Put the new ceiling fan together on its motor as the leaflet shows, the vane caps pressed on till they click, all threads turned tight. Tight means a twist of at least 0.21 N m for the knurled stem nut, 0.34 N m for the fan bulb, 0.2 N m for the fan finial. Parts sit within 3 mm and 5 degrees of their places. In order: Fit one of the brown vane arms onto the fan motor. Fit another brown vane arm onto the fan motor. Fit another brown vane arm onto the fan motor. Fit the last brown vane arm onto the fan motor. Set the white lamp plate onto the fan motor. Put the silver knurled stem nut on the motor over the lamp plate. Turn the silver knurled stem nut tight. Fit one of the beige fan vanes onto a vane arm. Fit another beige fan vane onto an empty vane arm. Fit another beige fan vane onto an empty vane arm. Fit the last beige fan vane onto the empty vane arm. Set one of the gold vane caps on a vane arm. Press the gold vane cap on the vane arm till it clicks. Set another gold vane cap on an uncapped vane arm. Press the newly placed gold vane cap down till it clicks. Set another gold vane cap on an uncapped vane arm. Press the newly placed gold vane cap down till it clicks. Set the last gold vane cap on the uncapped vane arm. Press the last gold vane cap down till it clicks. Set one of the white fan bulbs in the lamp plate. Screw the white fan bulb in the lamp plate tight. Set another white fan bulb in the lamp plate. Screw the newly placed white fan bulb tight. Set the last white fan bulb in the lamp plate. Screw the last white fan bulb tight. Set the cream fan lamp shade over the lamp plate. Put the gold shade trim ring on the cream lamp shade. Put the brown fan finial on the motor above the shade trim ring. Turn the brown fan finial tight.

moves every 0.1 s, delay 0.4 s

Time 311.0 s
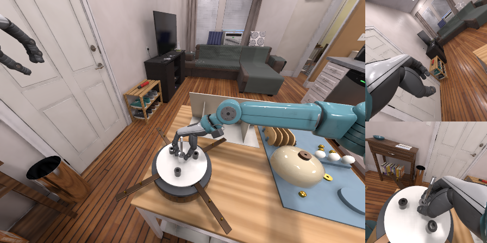C540 R499593317474590466421500561020t516528624i522563625m504563625e597537293 L403519332498594534506534406033t515477624i521429625m504429625e370527247 E500539

R501501498499530500500t501511497i499493498m501495498
R501501498500539499500t501512497i499491498m500494498
R500501498500547499500
R500500497500552500500e453511522
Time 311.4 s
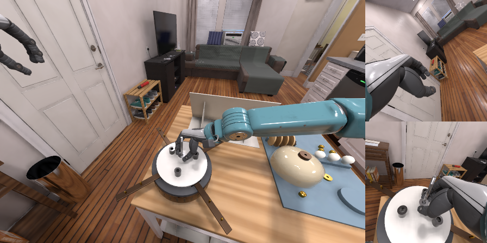C540 R499593317462590478450500587020t515529624i521564625m504565625e600534291 L403520332498594534506534406033t515477624i521429625m504429625e370527247 E500539

R500500497500554500500
R499500497500547500500e439508518
R499500498500537499500
R499500498500522499500
